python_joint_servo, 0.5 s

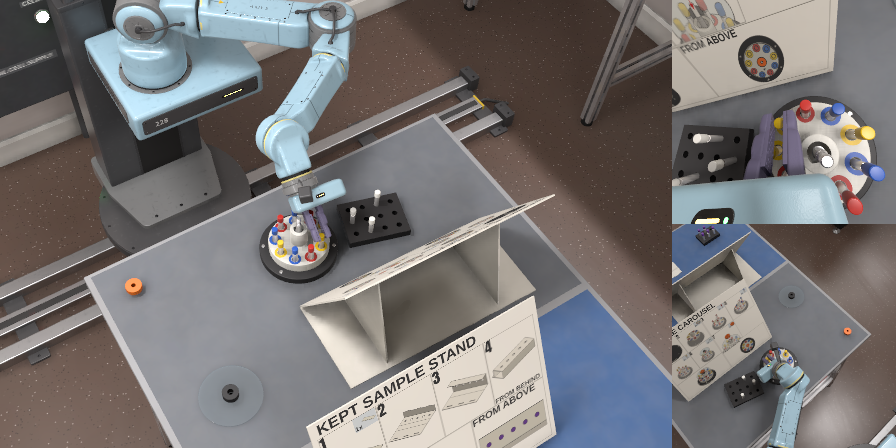R joints -56 89 -92 111 115 71 98, 691 61 77, 80 -6 -60, -7 -100 0, 10. Torso joints 485. Camera 1476 -425 1445, -47 32 -82, 52 85 3
arm.servo_j([-0.975, 1.560, -1.601, 1.932, 2.004, 1.241, 1.702])
arm.gripper.move(0.010)
torso.move(0.485)

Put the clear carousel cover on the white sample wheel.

arm.servo_j([-0.974, 1.553, -1.603, 1.929, 1.997, 1.240, 1.702])
arm.gripper.move(0.025)
